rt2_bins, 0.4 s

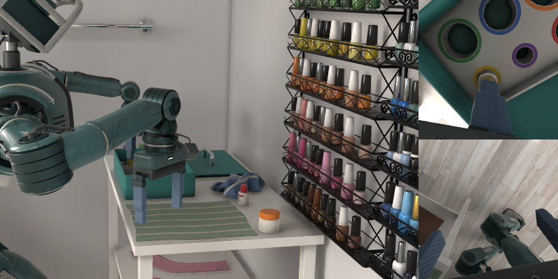R 319 -338 868, 0 0 -100, -70 -71 0, 110. L 355 524 775, 1 0 -100, 69 -73 0, 0. Base. Camera 129 -1584 1273, 22 95 -20, 98 -22 2

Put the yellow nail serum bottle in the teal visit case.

0 128 128 128 128 128 128 0 131 122 156 128 128 128 211 128 128 128
